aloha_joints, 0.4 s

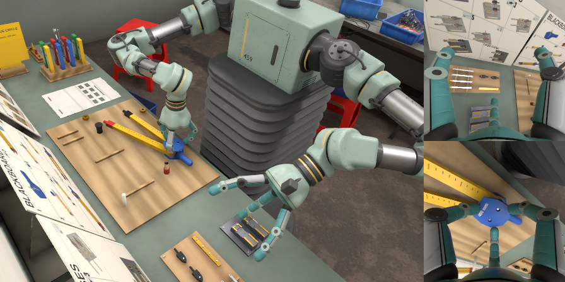R joints 67 26 -82 124 -151 122 136, 362 -68 853, 0 1 -100, -13 99 1, 54, tips 0 -36 139, 30 17 140, -30 17 140. L joints 59 82 -57 129 -139 54 -4, 517 341 1039, 78 -25 -57, 32 -63 71, 142, tips 0 82 147, 71 -41 147, -71 -41 147. Torso joints 361. Base. Camera 855 556 1586, -54 -51 -67, -74 66 10
[1.023, 1.432, -1.003, 2.249, -2.422, 0.945, -0.076, 1.00, 0.000, 0.082, 0.147, 0.071, -0.041, 0.147, -0.071, -0.041, 0.147, 1.173, 0.454, -1.439, 2.170, -2.629, 2.121, 2.377, 0.38, 0.000, -0.036, 0.139, 0.030, 0.017, 0.140, -0.030, 0.017, 0.140, 0.361, 0.000, 0.000, 0.000]

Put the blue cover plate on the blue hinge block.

[1.023, 1.432, -1.003, 2.249, -2.423, 0.945, -0.076, 1.00, 0.000, 0.082, 0.147, 0.071, -0.041, 0.147, -0.071, -0.041, 0.147, 1.152, 0.458, -1.451, 2.161, -2.647, 2.103, 2.377, 0.27, 0.000, -0.027, 0.136, 0.021, 0.010, 0.136, -0.021, 0.010, 0.136, 0.361, 0.000, 0.000, 0.000]
